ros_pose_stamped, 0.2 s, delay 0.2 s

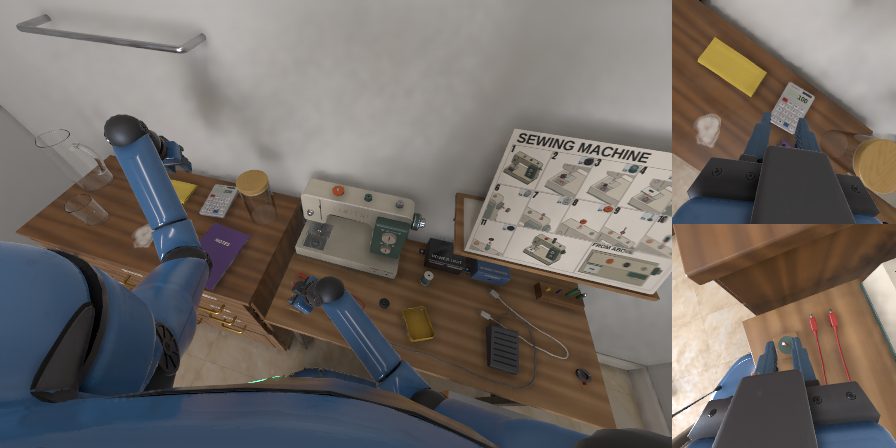R 361 200 88, 14 54 -83, 97 -25 0, 24. L 588 598 358, 46 19 -87, 37 -93 0, 36. Base. Camera 102 15 886, 57 12 -81, 20 -98 0
right_pose: {position: {x: 0.3610, y: 0.1996, z: 0.0883}, orientation: {x: -0.757, y: -0.586, z: -0.229, w: 0.178}}
right_gripper: {position: 0.0236}
left_pose: {position: {x: 0.5877, y: 0.5980, z: 0.3576}, orientation: {x: -0.948, y: -0.183, z: -0.255, w: 0.050}}
left_gripper: {position: 0.0363}
base: {forward: 0.0000, left: 0.0000, turn_left: 0.000}

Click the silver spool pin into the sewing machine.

right_pose: {position: {x: 0.3619, y: 0.2018, z: 0.0768}, orientation: {x: -0.757, y: -0.585, z: -0.229, w: 0.178}}
left_pose: {position: {x: 0.5878, y: 0.5980, z: 0.3574}, orientation: {x: -0.948, y: -0.183, z: -0.255, w: 0.050}}
base: {forward: -0.0001, left: 0.0000, turn_left: 0.000}
